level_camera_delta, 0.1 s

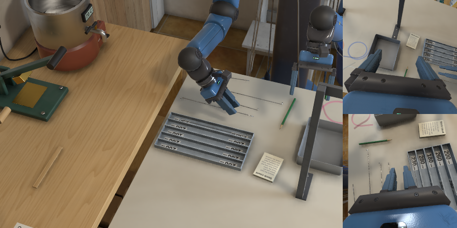R 124 1381 1239, 59 77 -24, -38 0 -92, 22. L 345 1255 1171, -17 78 -61, -96 0 27, 94. Camera 1453, -4 75 66, 100 5 0

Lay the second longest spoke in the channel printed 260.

R512503531500500499500 L500500500
